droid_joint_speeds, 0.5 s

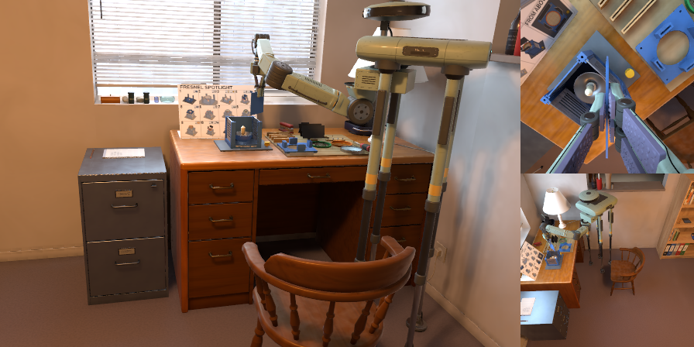R joints -32 109 73 83 73 108 38, 747 -114 266, 1 0 -100, -100 8 -1, 2. Torso joints 606. Base. Camera -252 1900 576, 41 -86 -31, -89 -45 5

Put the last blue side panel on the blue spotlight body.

[-0.33, 0.04, -0.02, 0.06, -0.06, -0.01, 1.51, 1.00, -0.001, 0.000, 0.000, 0.000]
